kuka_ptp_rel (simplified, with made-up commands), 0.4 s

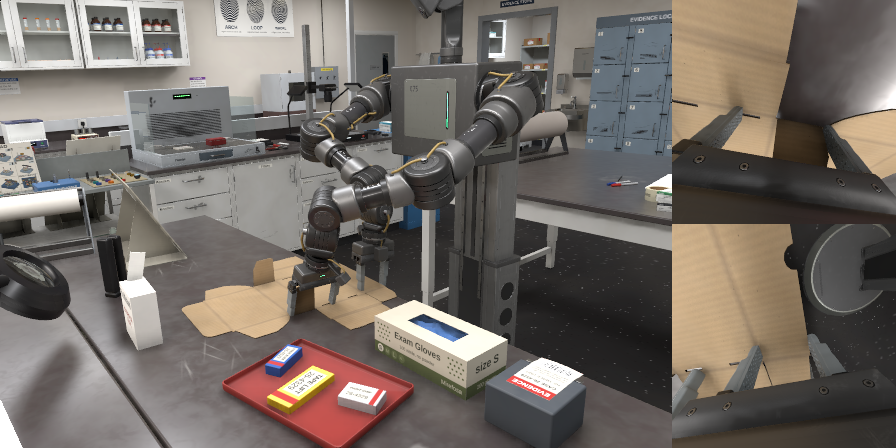R joints 75 -13 -116 87 -67 -18 100, 383 56 15, 7 0 -100, -100 -1 -7, 64. L joints 65 13 -83 58 -65 -9 38, 588 81 18, 2 -30 -95, 100 1 2, 110. Torso joints 939. Base. Camera 1173 1161 582, -50 -82 -28, -84 53 -4

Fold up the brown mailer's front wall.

R: PTP_REL {A1 1.99, A2 0.78, A3 -0.12, A4 4.65, A5 0.49, A6 -2.77, A7 2.90}
R: GRIP(59.8)
L: PTP_REL {A1 -0.13, A2 -0.16, A3 -0.06, A4 -0.18, A5 0.16, A6 -0.06, A7 -0.06}
L: GRIP(109.9)
SET_torso({t1 1.3})
